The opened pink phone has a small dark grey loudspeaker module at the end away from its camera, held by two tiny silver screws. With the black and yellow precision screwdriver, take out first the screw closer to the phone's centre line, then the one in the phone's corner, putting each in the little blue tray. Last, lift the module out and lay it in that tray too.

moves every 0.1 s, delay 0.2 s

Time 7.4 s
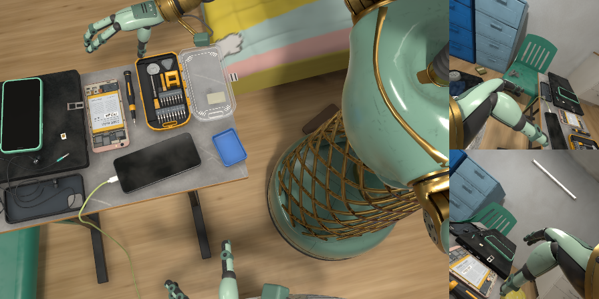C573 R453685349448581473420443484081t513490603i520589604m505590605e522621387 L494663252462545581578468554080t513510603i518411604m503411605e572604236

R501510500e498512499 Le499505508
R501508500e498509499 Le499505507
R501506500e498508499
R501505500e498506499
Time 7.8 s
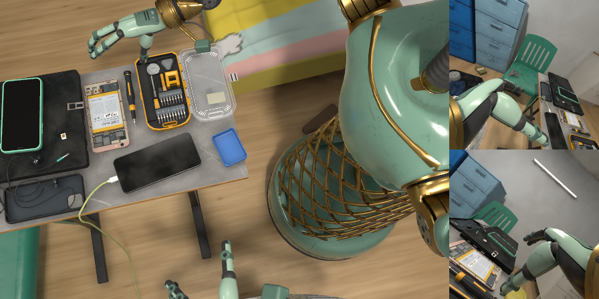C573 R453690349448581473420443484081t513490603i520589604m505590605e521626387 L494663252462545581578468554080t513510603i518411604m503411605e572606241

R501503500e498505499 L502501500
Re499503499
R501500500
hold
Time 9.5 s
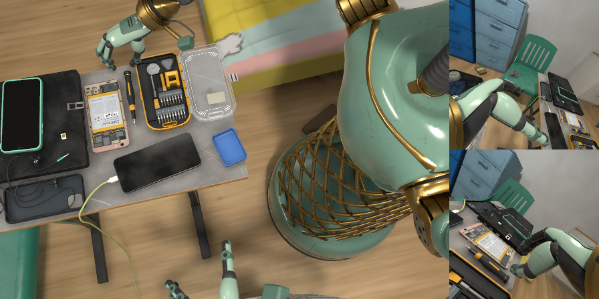C573 R453697349482597482404478480022t513521605i520556605m505556606e520623377 L494663252462545581578468554080t513510603i518411604m503411605e573607242

R500507500502500490500t501516495i499491497m500492497
R500508500503500491500t500504499i500498499m500498499
R500511500502500494500t501510497i499495499m500495498
R500513500501501497500t499494503i501505502m500504502
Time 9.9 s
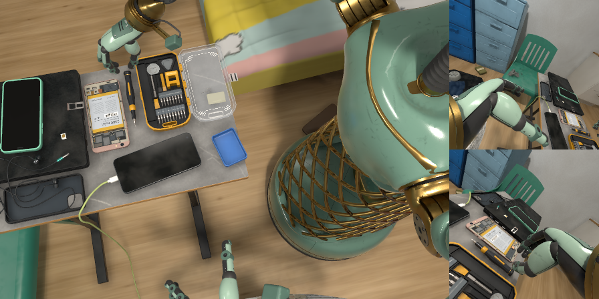C573 R453700349498599486402495480007t513530603i519549604m505550604e517624374 L494663252462545581578468554080t513510603i518411604m503411605e573607242

R501514500t500494502
R501513500500500500500
R501508500
hold
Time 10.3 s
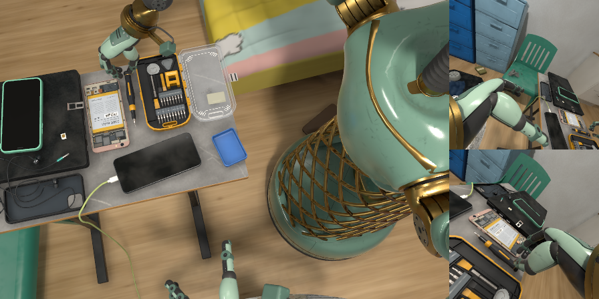C573 R453706349503599487402500480013t513527604i520553605m505553605e514628373 L494663252462545581578468554080t513510603i518411604m503411605e573607242

hold
R502505499499501500500
R502510498
R501510498500501500500
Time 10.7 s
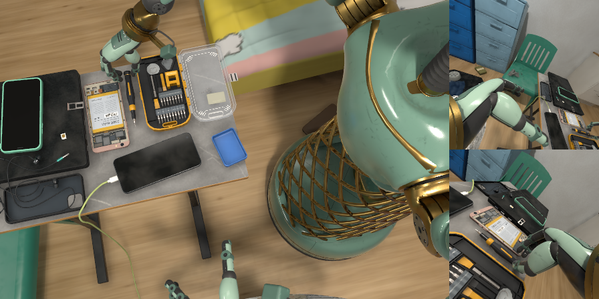C573 R453707349503599487402500480016t513525604i520554606m505554606e513629373 L494663252462545581578468554080t513510603i518411604m503411605e573607242

R501509499
R501508500
R502507500
R502504500t499499500
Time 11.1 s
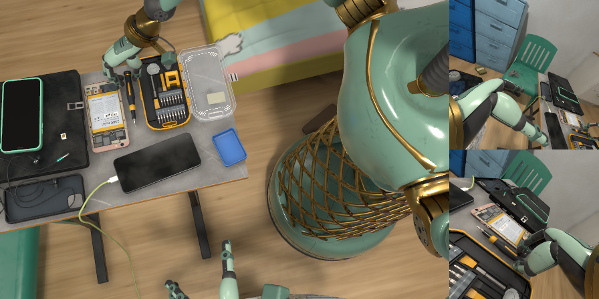C573 R453712348503599486402500482015t513526604i520554606m505554606e512631372 L494664252462545581578468554080t513510603i518411604m503411605e573607242

hold
R501501500m500501500
hold
Rt500498501
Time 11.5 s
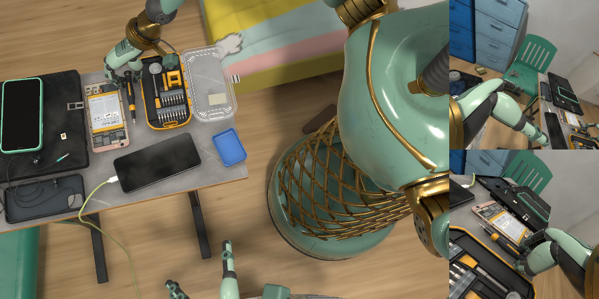C573 R453713348503599486402500482015t513526604i520554606m505553605e511632372 L494663252462545581578468554080t513510603i518411604m503411605e573607242

hold
Rt500503501i500495500m500497501
Rt500506500i500494500m500496501
Rt500507499i500493499m500496500
Rt500503499i499498499m500495499
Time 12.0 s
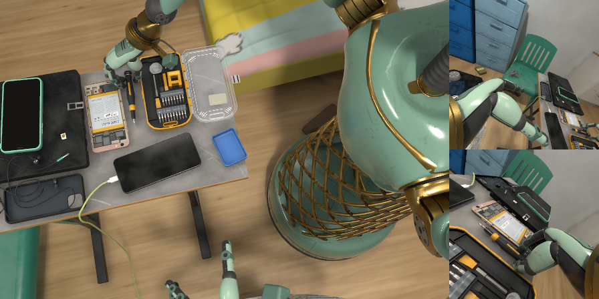C573 R453713348503599486402500482011t513527605i521551606m505551605e511632372 L494663252462545581578468554080t513510603i518411604m503411605e573607242

Rt501504499i499498499m500499499
hold
hold
R501501500496500500500
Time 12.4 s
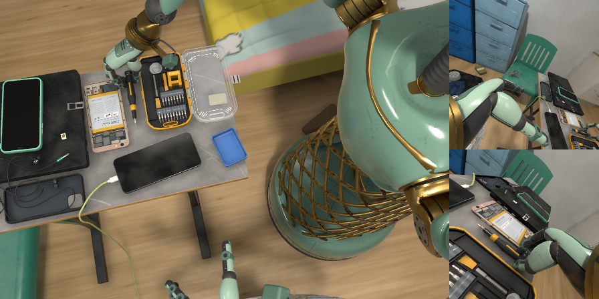C573 R453713348503599487402500482010t512527605i520550605m505550605e511632372 L494664252462545581578468554080t513510603i518411604m503411605e573607242

R501501501492500499500
R501500502489500498500
R500500502486500497500
R500500502484500497500
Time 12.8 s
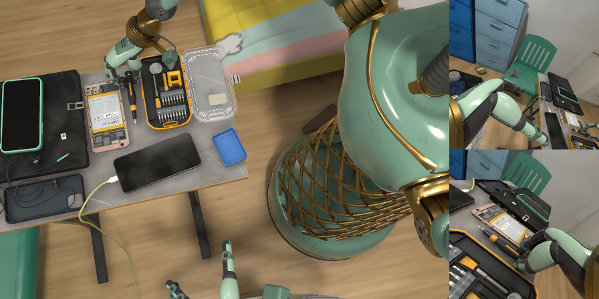C573 R453713348504597476402500482010t513528605i520550606m505550605e512635379 L494663252462545581578468554080t513510603i518411604m503411605e573607242

R501501502483500497500
R501501502483500497500
R501501503483500497500
R500501503483500497500
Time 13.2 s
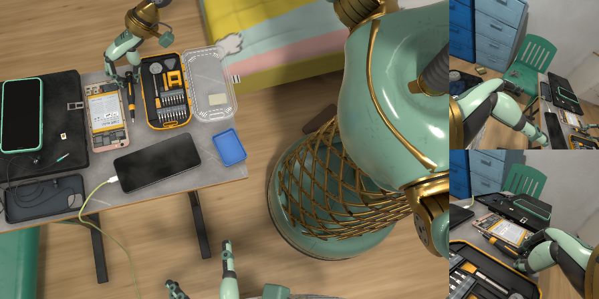C573 R453713348509588453402500481009t513527605i520550606m505549604e515647391 L494663252462545581578468554080t513510603i518411604m503411605e573607242

R500501503484501497500
R501501502486501497500
R501500501488500498500
R501495499491500499500
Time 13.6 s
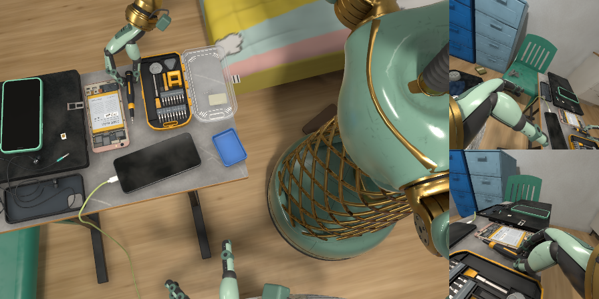C573 R453713349512574434402500482009t513528605i520549605m505550604e517657395 L494663252462545581578468554080t513510603i518411604m503411605e573607242

R501489497494500500500
R502485496496500500500
R502483495496500499500
R502484494496500499500
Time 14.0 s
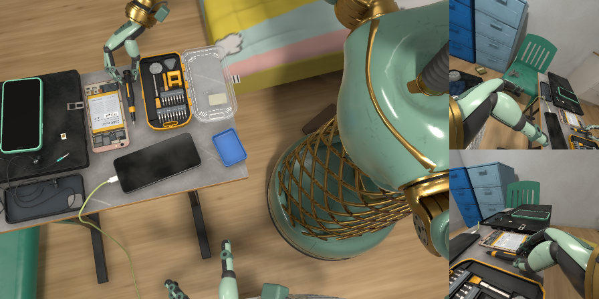C573 R453709348513567427402500482008t513529605i520548605m505550605e518659396 L494664252462545581578468554080t513510603i518411604m503411605e573607242

R503485493497500500500
R503487493497500500500
R503488493497500499500
R502492495t499502499m500499500
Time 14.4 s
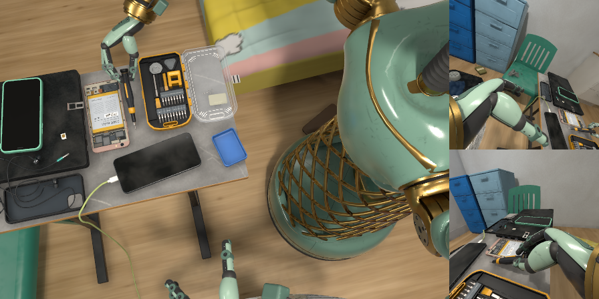C573 R453702345514563423402499482007t513529605i520548605m505551605e519656397 L494663252462545581578468554080t513510603i518411604m503411605e573607242

hold
hold
hold
hold
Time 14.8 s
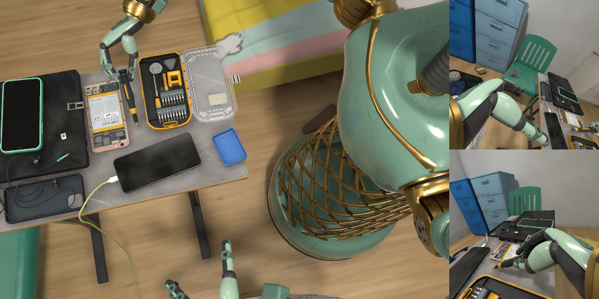C573 R454700344514561422402500482007t513529604i520548605m505551605e519655397 L494663252462545581578468554080t513510603i518411604m503411605e573607242

hold
R501499499
hold
hold
R502497497503501500500
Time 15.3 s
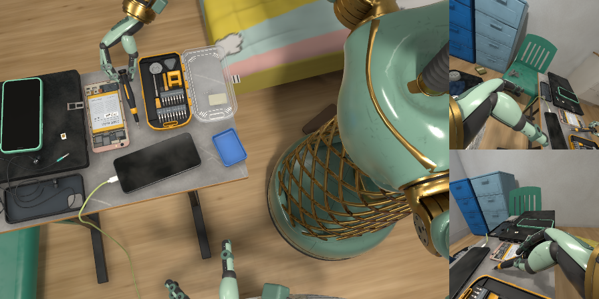C573 R454700344514561422402500482007t513529604i520548605m505551605e519655397 L494663252462545581578468554080t513510603i518411604m503411605e573607242

R502494494507502499500
R503491491512503498500
R503489489515504497500
R503488488515504497500
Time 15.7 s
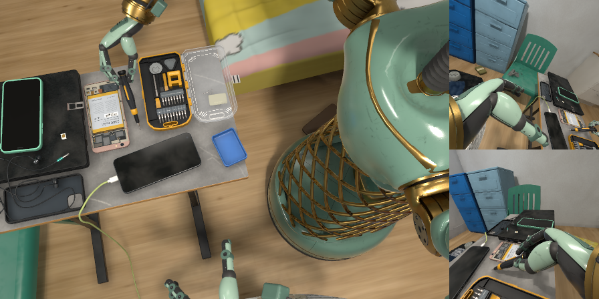C573 R454699342514569429401504485007t513529604i520548605m505551605e519649396 L494663252462545581578468554080t513510603i518411604m503411605e573607242

R503489488516504498500
R502490488516505498500
R501490487516505497500
R501491486516505497500
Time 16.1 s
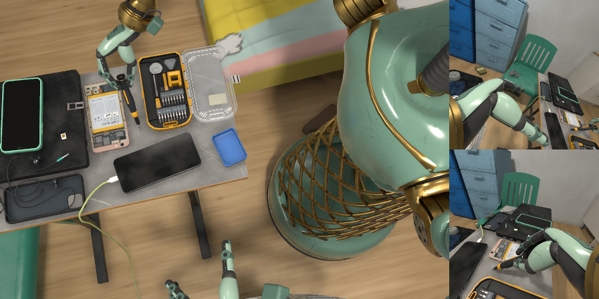C573 R454694337512583446401510493007t513529604i520548605m505551605e517632384 L494663252462545581578468554080t513510603i518411604m503411605e573607242

R501493486516504497500
R501494486516504497500
R501495485516504498500
R501495485515504498500
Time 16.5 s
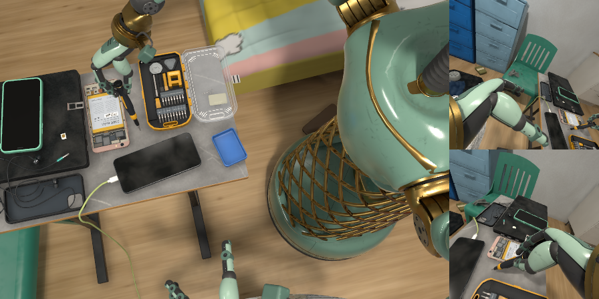C573 R454691332514594467401516504007t513529604i520548605m505551605e517621364 L494664252462545581578468554080t513510603i518411604m503411605e573607242

R500496485515505497500
R499498485516505497500
R499500485515504498500
R500500488512503498500
